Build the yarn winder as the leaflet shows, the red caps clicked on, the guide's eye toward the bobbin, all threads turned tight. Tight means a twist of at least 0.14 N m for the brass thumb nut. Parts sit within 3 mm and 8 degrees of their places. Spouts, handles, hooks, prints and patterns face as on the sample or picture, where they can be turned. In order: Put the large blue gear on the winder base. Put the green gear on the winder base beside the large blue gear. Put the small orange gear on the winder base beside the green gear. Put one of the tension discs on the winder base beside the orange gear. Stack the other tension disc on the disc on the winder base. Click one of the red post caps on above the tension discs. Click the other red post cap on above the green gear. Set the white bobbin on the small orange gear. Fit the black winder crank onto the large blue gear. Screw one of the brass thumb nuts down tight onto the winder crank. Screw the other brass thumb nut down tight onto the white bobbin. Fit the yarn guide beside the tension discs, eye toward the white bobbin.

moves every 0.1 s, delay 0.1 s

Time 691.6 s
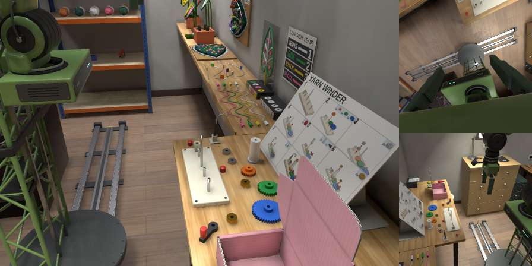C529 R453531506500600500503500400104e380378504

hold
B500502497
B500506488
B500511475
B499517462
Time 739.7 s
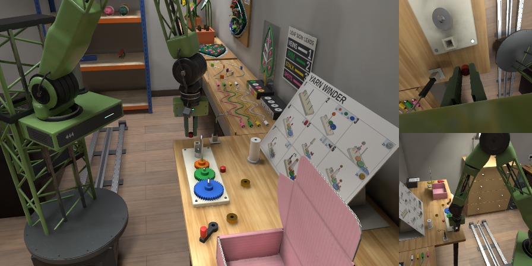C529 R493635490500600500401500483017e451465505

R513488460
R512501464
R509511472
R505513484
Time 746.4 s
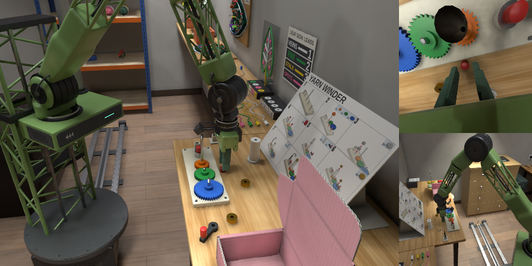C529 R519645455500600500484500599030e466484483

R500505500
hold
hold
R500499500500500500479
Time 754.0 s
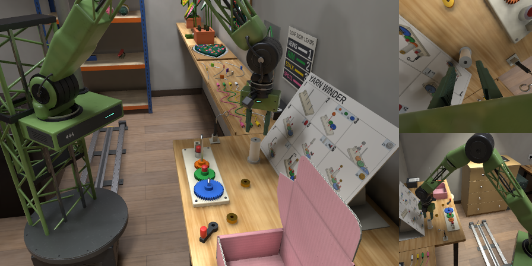C529 R545621470500600500407500536044e466478499

hold
hold
R500500500
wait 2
R500506500500499500500
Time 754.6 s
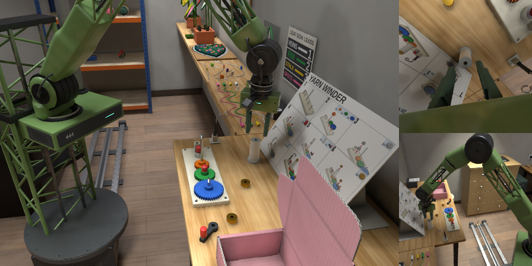C529 R545622470500600500407500536044e467478499

R499513500
R500520500
R500523500
R500521500
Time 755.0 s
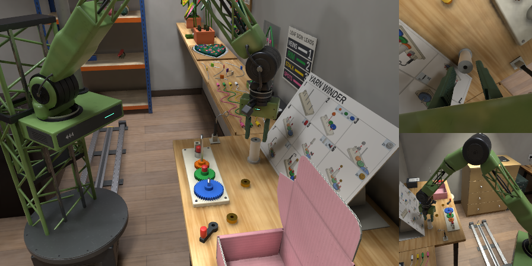C529 R545628470500600500406500535044e469481498

R499514500
R499505500
hold
hold
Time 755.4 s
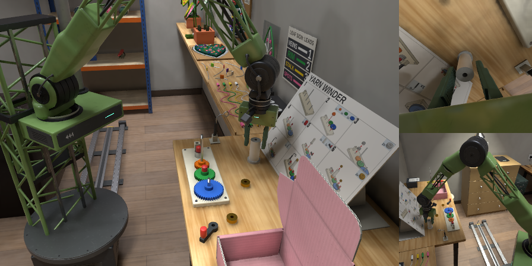C529 R545633470500600500406500535044e472484497

R500500500500500500478
hold
hold
hold
hold
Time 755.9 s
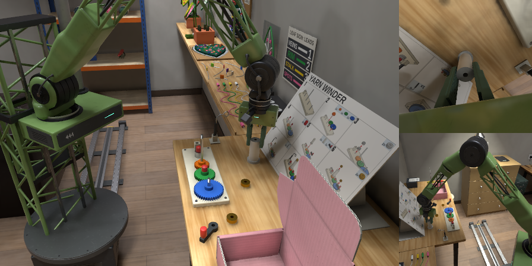C529 R545633470500600500406500535030e472484497

hold
hold
R500500500500500500490
hold
hold
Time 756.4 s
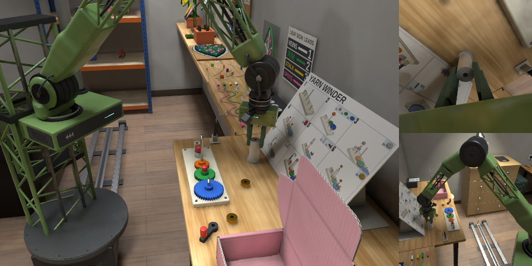C529 R545633470500600500406500535029e472484497

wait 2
R500494500
R500487499
R497476499
R492467498
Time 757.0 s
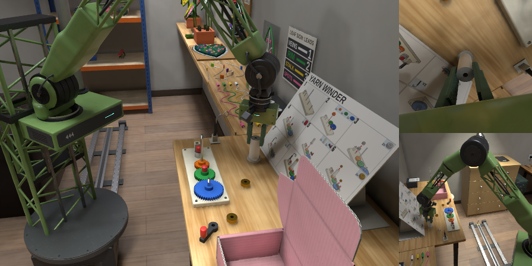C529 R545631470500600500406500535029e471483497

R482462495
R474462491
R467466489
R462471488
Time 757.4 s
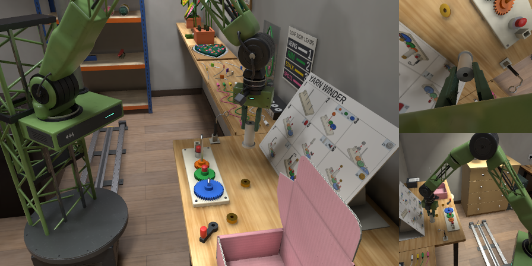C529 R538615467500600500406500535029e459473499

R459475486
R458475486
R459475487
R460477487
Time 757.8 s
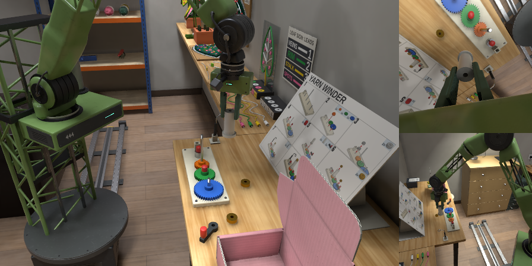C529 R520603461500600500406500535029e443462499

R463486488
R468496489
R481505493
R492510497
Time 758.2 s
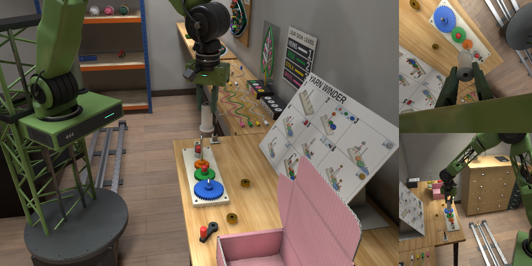C529 R503597456500600500406500535029e430455498

R499508500
hold
hold
hold
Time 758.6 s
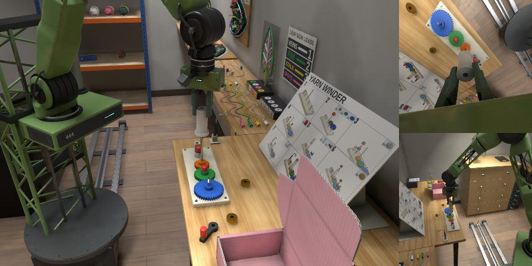C529 R502600455500600500406500535029e431456498

hold
hold
R500503501
R500506501
R500510501
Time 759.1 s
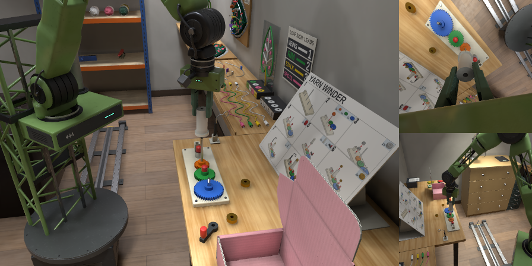C529 R502601456500600500406500535029e431456498

R500513501
R500519500
R500525499
R500528499
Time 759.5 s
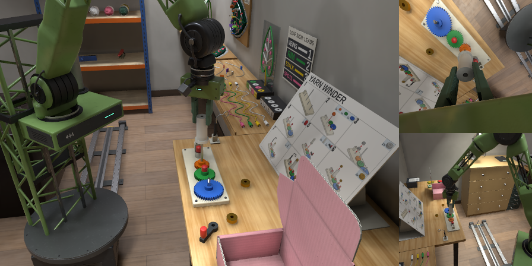C529 R502608456500600500406500535029e434458496

R500528500
R500527500
R501525500
R500518500
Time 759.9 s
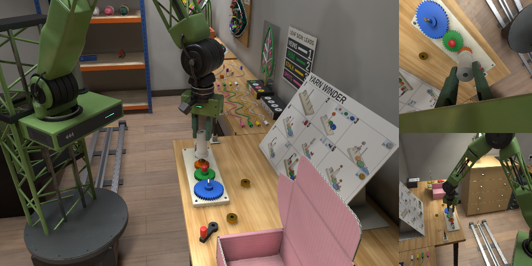C529 R502620456500600500406500535029e441464491

R500511500
R500505500
hold
hold
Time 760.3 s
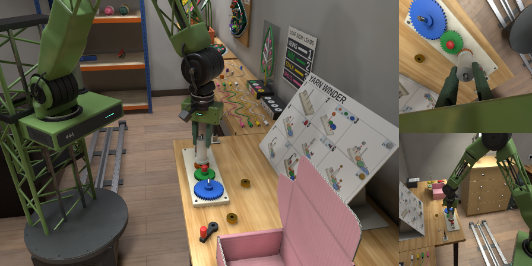C529 R502624456500600500406500535029e445466489

hold
hold
R500500500499500500511
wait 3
R500497500
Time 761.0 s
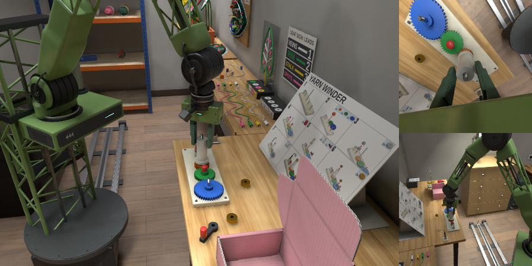C529 R502624456500600500406500535040e445466490

R500491500
R500481500
R500469500
R500460496501502500496
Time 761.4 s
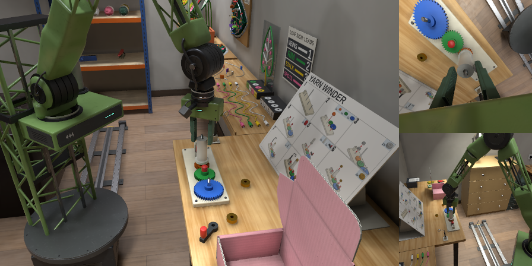C529 R502620456500600499406500535040e442464491

R501457489501504500500
R502469476500504500500
R504491463500504500500
R505511454500504500500
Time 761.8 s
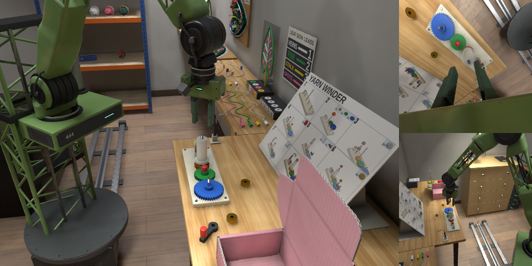C529 R502603451500600500408500539036e433458494

R506520452500504500500
R505522454499504500500
R505524454499504500500
R505524454500504499500
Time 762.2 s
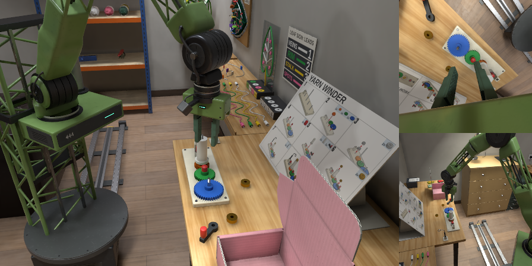C529 R505610430500600500410500544036e439466480

R505524454500505499500
R505524454499505500500
R505524455499504500500
R504525459499504500500
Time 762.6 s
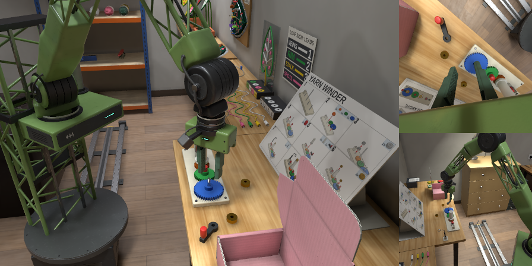C529 R507621410500600500414500551036e445477465

R504527467499504500500
R503525478
R501519489500501499500
R500511497500501499500
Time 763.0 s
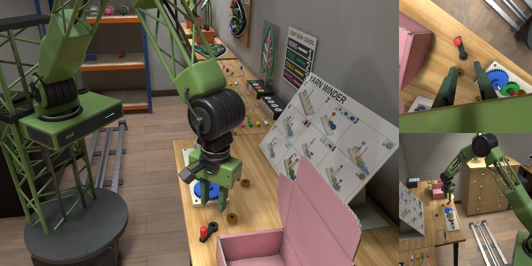C529 R509632395500600500416500555036e449488453

hold
hold
R500499500
hold
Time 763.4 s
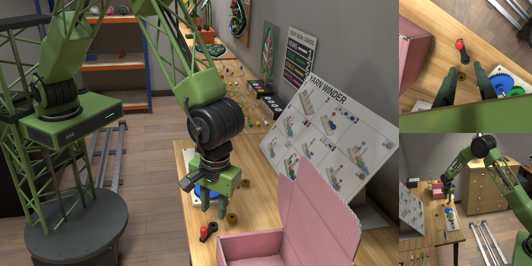C529 R509635395501600500417501556036e450490452

hold
hold
R500506500500500501500
R500514499
R500522499
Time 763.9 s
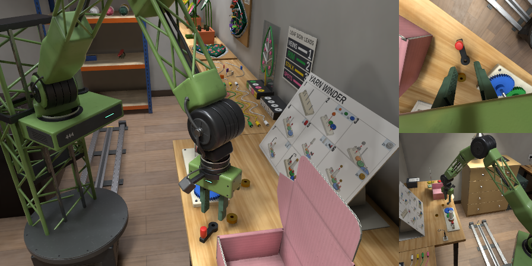C529 R509637395500600500417500556036e451490451

R500525500
R500522500
R500514500
R500506500
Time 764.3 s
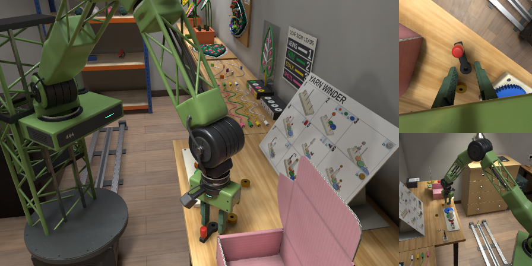C529 R509646394500600500417500556036e454496448

hold
hold
R499500500500500500478
hold
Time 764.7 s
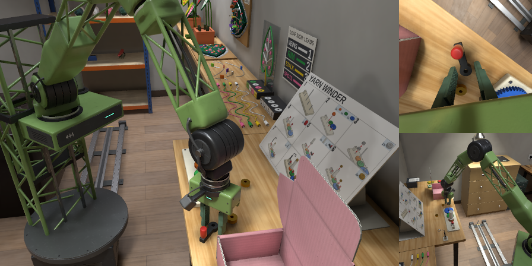C529 R509647394500600500417500556036e455497447

R500500500
hold
hold
hold
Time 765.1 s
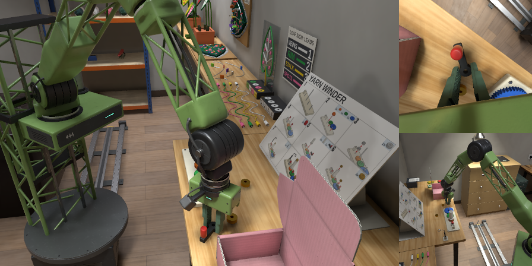C529 R509647394500600500417500556023e455497447

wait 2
R500494500
R500488500500499500500
R500482503500493500500
R500479507500488500500
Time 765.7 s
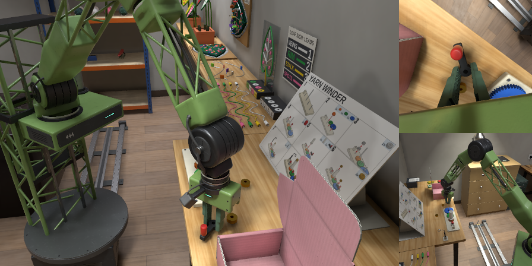C529 R509645394500600500417500555023e454495448

R499477513500485500500
R499479520500483501500
R499484525500482501500
R498488528500482500500
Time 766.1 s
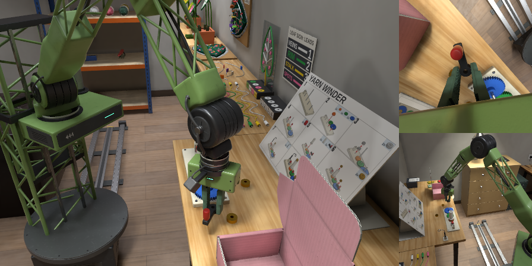C529 R509635400500600500407500536023e451488454

R497490528500482500500
R498491529500482500500
R499492529501482500500
R498492529501482500500
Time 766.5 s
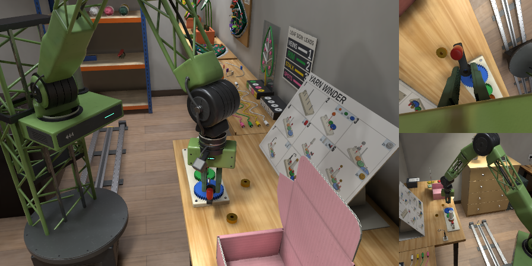C529 R508631412500600499400500509023e449481463

R498496527500484500500
R499500523500486501500
R499504514501490501500
R500506506501494500500
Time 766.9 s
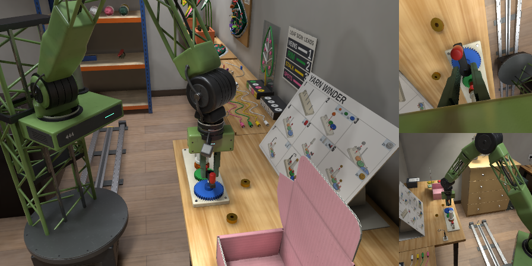C529 R507629425499600499402499482023e449477470

R500504501500497500500
R500502500
hold
R500500500
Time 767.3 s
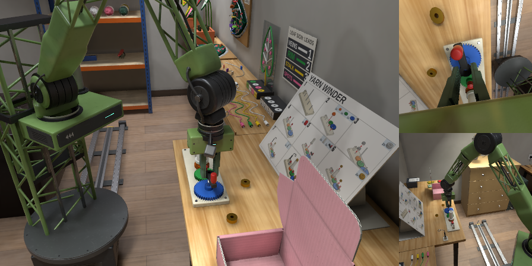C529 R507631426499600500402499478023e450478470

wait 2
R500503500
R500505500
R500507499
R500507500
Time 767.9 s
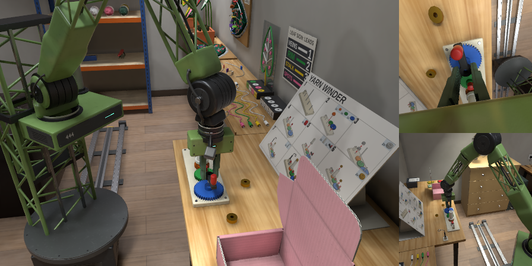C529 R507632425499600500402499478023e451479470

R500511500
R500513500
R500512500
R500508500
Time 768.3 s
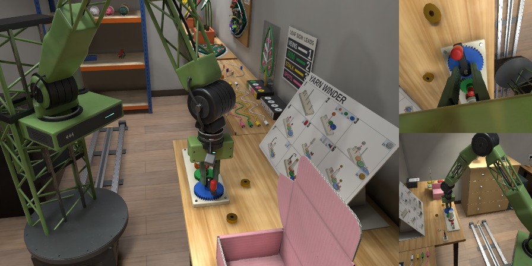C529 R507637425499600500402499478023e452481468

R500504500
hold
hold
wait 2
R500501500500500500510
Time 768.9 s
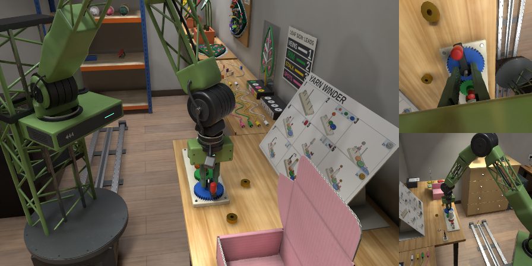C529 R507638425499600500402499478023e453482467

R500501500500500500509
hold
hold
R500496500
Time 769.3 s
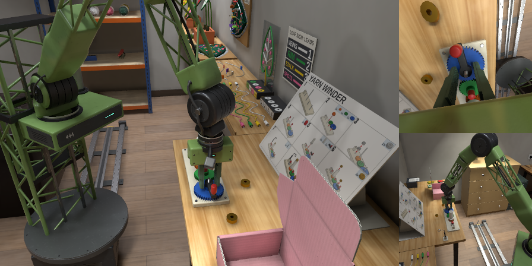C529 R507639425499600500402499478032e453482467

R500490500
R500479500500497500500
R500468500500492500500
R501461498500483500507
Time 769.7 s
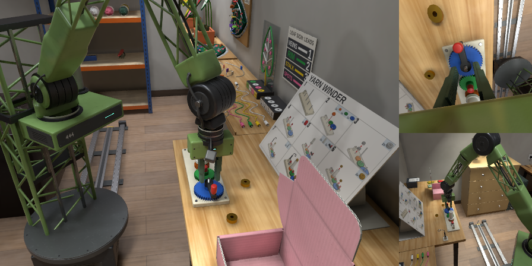C529 R507630425499600500404499473032e449477471

R503460494500471500500
R508473486500464500500
R513492477500462500500
R517509471500461500500
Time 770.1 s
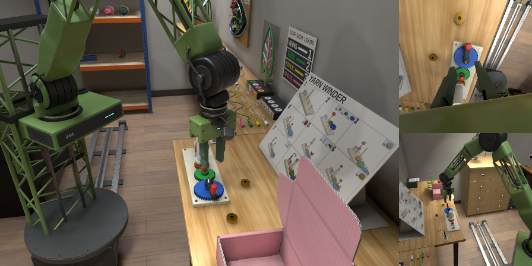C529 R509618421500600499424499435039e445473473

R517519470500461500500
R516523472500462500500
R516527473500462500500
R514527477500463500500
